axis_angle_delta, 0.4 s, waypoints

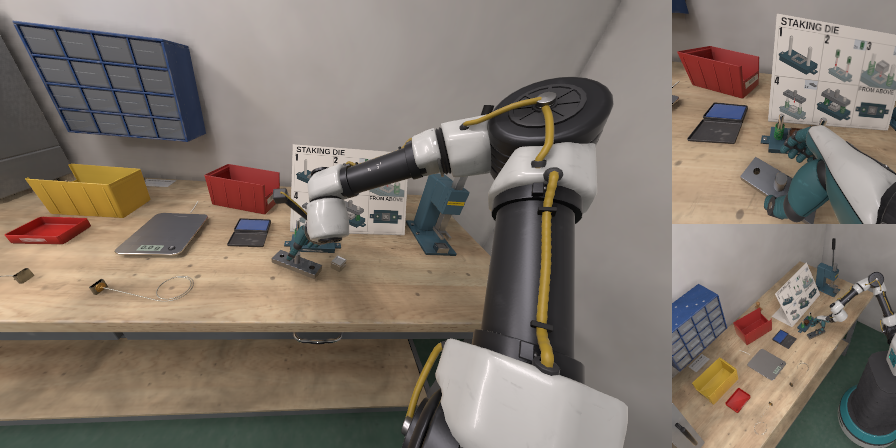R 491 -374 77, 41 22 -89, 48 -88 0, 63, tips 15 8 124, 22 85 125, 4 86 125, -13 86 122, -28 88 109. Base. Head -48 27. Camera 119 -73 456, 54 -66 -53, -73 -67 10

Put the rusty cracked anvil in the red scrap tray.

position: 0.1 0.0 0.5; rotation: 0.70 -0.21 0.69 0.1; thumb: 0.0 0.0 0.0; index: 0.0 0.0 0.0; middle: 0.0 0.0 0.0; ring: 0.0 0.0 0.0; little: 0.1 -0.1 0.0
base: 0.0 0.0 0.0
head: 0.1 0.1
